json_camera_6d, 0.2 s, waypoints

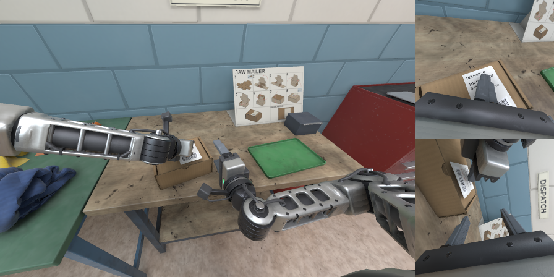R 31 47 439, -30 -52 80, -4 -83 -56, 70. L -87 23 521, 16 0 99, 98 13 -16, 0. Base. Head -13 39. Camera 446, 0 -77 -63
{"right": {"position": [0.031, 0.047, 0.439], "rotation": [-0.954, 0.200, -0.224, -0.043, -0.830, -0.556], "gripper": 0.070}, "left": {"position": [-0.087, 0.023, 0.521], "rotation": [0.129, -0.991, -0.023, 0.979, 0.131, -0.157], "gripper": 0.000}, "base": [0.000, 0.000, 0.000], "head": [-0.235, 0.688]}

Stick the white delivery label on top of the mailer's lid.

{"right": {"position": [0.063, 0.031, 0.442], "rotation": [-0.954, 0.198, -0.223, -0.042, -0.830, -0.557], "gripper": 0.070}, "left": {"position": [-0.078, 0.046, 0.509], "rotation": [0.132, -0.991, -0.001, 0.979, 0.130, -0.157], "gripper": 0.000}, "base": [0.000, 0.000, 0.000], "head": [-0.233, 0.687]}
